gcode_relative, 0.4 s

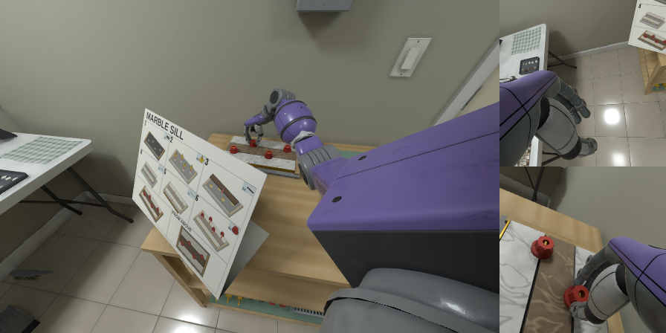R 562 -549 49, 0 0 -100, 99 13 0, 19, tips 15 28 124, 24 63 125, 7 63 126, -10 40 67. L 558 292 435, -37 20 -91, -79 44 42, 30, tips 15 -24 125, 23 -69 125, 6 -69 125, -10 -40 66. Base. Head -49 41. Camera 155 -63 458, 50 -56 -66, -75 -66 0

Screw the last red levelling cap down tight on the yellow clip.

T1 G91 G1 X0.6 Y0.7 Z-0.8 A-0.1 B-0.1 C-39.8 S2.0
T1 M100 (thumb) 0.1 14.3 -3.9
T1 M100 (index) -1.0 -6.0 -2.1
T1 M100 (middle) -1.1 -6.7 -2.5
T1 M100 (ring) 0.1 0.0 -4.9
T2 G91 G1 X0.0 Y0.0 Z0.0 A0.0 B0.0 C0.0 S29.7
